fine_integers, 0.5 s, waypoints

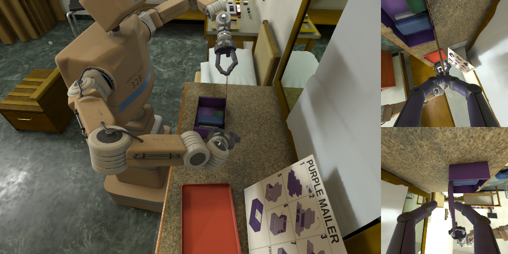R 503 -215 169, 14 83 -53, -99 16 0, 31, tips 0 -23 146, 0 25 147. L 475 27 270, 19 -84 -50, 96 5 28, 0, tips 0 5 145, 0 -4 145. Base. Camera 474 -750 785, -13 65 -75, 98 19 0
50344,-21496,16930,-14564,17106,7997,3079,0,-2261,14647,0,2478,14675,47532,2720,27019,16064,14409,-6017,0,0,492,14456,0,-353,14462,0,0,0

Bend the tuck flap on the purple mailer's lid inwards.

50391,-21466,16905,-14561,17116,8006,1073,0,-1084,14647,0,1540,14675,43312,2598,22560,16328,11270,-1978,0,0,-2285,12576,0,3336,11519,5,-1,3
